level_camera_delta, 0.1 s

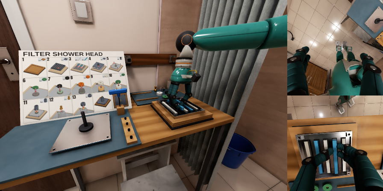R 147 193 382, -2 99 -12, -95 -6 -31, 6, tips 0 -12 145, 12 11 147, -12 11 147. L -298 -138 -91, 0 100 0, 62 0 78, 126, tips 0 75 145, 12 -74 147, -12 -74 147. Base. Head -52 22. Camera 251, 0 37 93, 100 0 0

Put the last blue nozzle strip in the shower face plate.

R499501501500500500494t500506497i500494498m500494498 L500500500 B500500500
